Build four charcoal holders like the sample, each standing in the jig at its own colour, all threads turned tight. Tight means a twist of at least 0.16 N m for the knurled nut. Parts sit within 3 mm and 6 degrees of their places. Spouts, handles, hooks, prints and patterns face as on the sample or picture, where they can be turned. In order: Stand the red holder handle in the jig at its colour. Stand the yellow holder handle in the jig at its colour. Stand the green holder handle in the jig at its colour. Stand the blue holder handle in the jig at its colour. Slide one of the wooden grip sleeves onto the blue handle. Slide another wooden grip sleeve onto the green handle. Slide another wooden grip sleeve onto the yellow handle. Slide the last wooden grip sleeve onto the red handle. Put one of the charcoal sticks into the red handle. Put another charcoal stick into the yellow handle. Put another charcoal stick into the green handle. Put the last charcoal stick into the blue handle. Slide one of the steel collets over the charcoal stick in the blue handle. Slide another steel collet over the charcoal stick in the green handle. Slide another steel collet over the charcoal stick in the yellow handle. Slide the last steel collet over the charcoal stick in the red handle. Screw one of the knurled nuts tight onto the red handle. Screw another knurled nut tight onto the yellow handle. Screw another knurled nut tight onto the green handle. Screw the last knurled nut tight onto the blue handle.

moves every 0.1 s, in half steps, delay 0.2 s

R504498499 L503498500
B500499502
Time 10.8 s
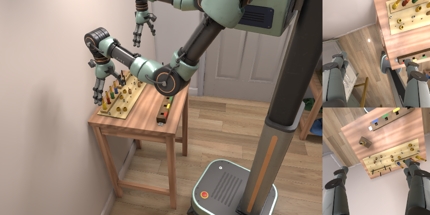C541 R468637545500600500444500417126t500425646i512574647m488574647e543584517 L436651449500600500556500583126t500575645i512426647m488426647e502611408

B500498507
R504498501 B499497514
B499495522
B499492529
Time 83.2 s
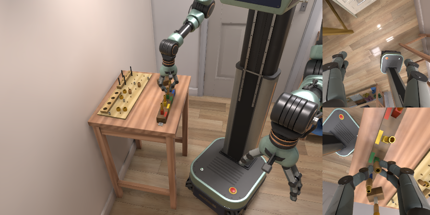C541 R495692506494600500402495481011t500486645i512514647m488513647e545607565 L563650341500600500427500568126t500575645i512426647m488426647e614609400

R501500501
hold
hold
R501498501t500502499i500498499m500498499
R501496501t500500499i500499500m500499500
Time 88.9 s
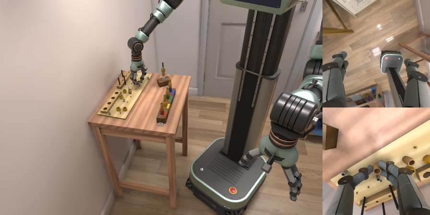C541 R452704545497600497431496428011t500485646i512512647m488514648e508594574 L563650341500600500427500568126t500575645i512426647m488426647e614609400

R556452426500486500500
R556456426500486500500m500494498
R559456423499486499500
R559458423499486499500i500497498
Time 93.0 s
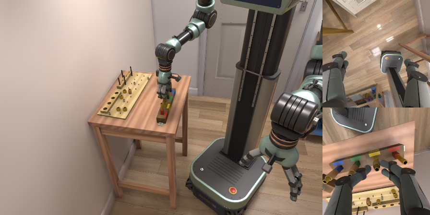C541 R491688490494600498459496409023t500479646i512518647m488520648e545615551 L564650341500600500427500568126t500575645i512426647m488426647e614609400

R420498561500492497500
R413506566499492499500
R412510567499492499500
R415512564499492499500
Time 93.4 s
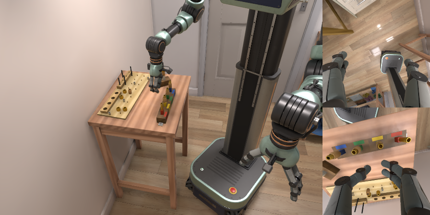C541 R479684499496600498463496407024t500479646i512519647m488520647e528609563 L564650341500600500427500568126t500575645i512426647m488426647e614609400

R417516564499492499500
R417520564500492500500
R419526563500492500500
R422534560500492500500
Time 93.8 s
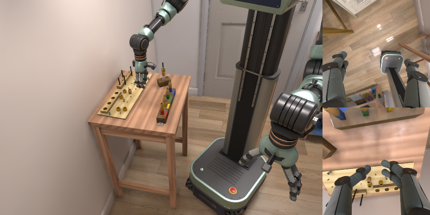C541 R459687514498600496469496405024t500479646i512519647m488520647e510598571 L563650341500600500427500568126t500575645i512426647m488426647e614609400

R434540550500492500500
R453542538500494500500
R474536522
R493526510
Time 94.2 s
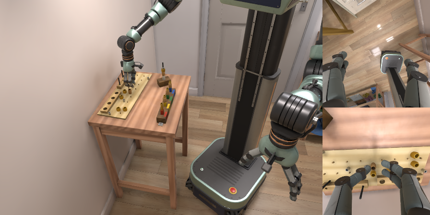C541 R442695526499600496474496403024t500479646i512519647m488520647e502598566 L563650341500600500427500568126t500575645i512426647m488426647e614609400

R501512504
hold
hold
R501498501
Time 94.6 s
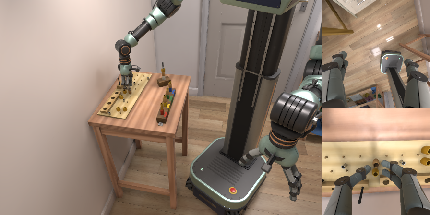C541 R438701529499600496475496403024t500479646i512519647m488520647e501601560 L563650341500600500427500568126t500575645i512426647m488426647e614609400

R501502501
R503514500501500499500
R503528500
R500530500
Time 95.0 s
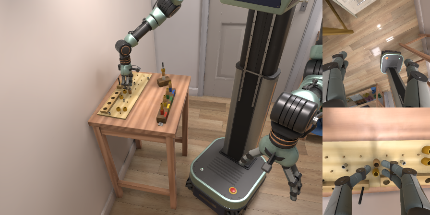C541 R439701530499600496475496403024t500479646i512519647m488520647e501601560 L563650341500600500427500568126t500575645i512426647m488426647e614609400

R501522501
R501510501
R503502500
hold
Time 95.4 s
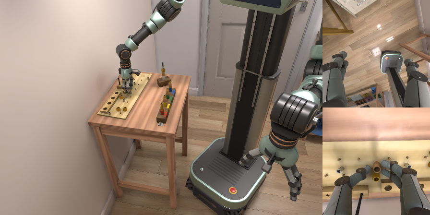C541 R439707530500600497475497403024t500479646i512519647m488520647e501604555 L563650341500600500427500568126t500575645i512426647m488426647e614609400

hold
Rt500505500i500495500m500496500
Rt500506500i500494500m500495500
Rt500506500i500494500m500495500
Rt500506500i500494500m500495500
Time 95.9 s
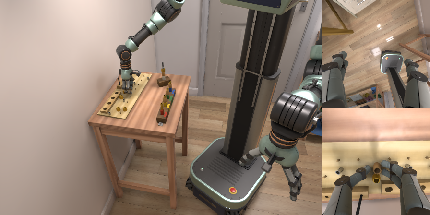C541 R439708530500600497475497403023t500479646i512519647m488520647e501604554 L563650341500600500427500568126t500575645i512426647m488426647e614609400

Ri500494500m500495500
Rt500503499i500498499m500499500
Rt500506497i500496498m500496498
hold
